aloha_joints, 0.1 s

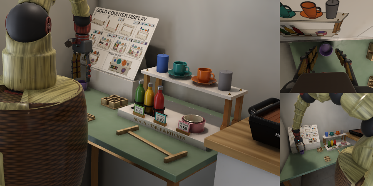R joints -21 48 21 68 0 43 37, 692 252 38, 0 -1 -100, -27 -96 1, 70. Torso joints 260. Base. Camera -961 -854 635, 85 41 -32, 45 -89 5
[-0.364, 0.840, 0.358, 1.191, -0.004, 0.752, 0.642, 0.53, 0.260, 0.000, 0.000, 0.000]

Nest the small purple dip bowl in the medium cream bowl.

[-0.364, 0.853, 0.366, 1.187, -0.004, 0.731, 0.642, 0.53, 0.260, 0.000, 0.000, 0.000]
